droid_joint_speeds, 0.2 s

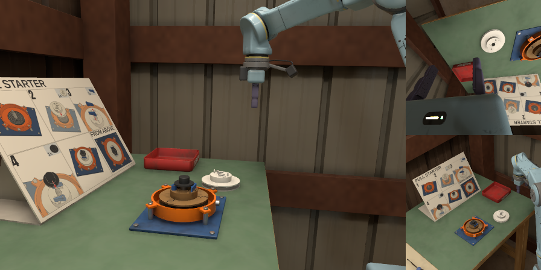R joints 40 17 2 87 -27 90 -64, 436 -294 212, 0 0 -100, 0 100 0, 72. Torso joints 377. Base. Camera 444 552 275, 15 -97 -18, -99 -16 3

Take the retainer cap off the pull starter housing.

[0.00, 0.00, 0.00, 0.00, 0.00, 0.00, 0.00, 0.50, 0.000, 0.000, 0.000, 0.00]
